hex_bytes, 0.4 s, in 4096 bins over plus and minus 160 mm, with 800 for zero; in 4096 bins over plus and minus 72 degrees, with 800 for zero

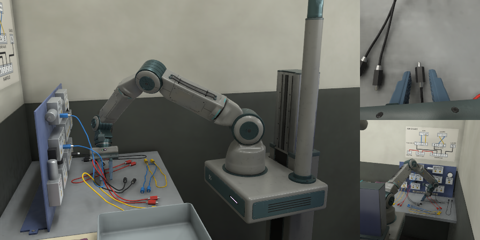R -302 530 1249, 12 87 -48, -97 0 -26, 28. Base. Camera 555, 0 23 97, 100 1 0

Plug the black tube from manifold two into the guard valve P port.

7E6800845800800800BDB800800800
